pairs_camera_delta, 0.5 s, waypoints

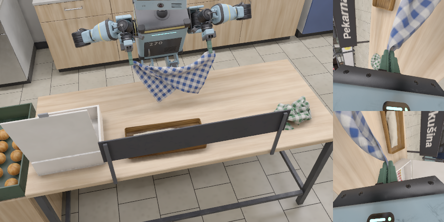R -200 -273 1784, 16 98 7, 12 5 -99, 2. L 257 -348 1839, 16 98 7, -12 -5 99, 2. Base. Camera 1386, -3 -70 -71

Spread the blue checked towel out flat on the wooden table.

R: position x=+0 y=+0 z=+0 rotation rx=-0.1 ry=+0.0 rz=+0.0 grip=-2 | L: position x=+0 y=+0 z=+0 rotation rx=-0.1 ry=+0.0 rz=+0.0 grip=-2 | base forward=-1 left=-41 turn_left=+0.1
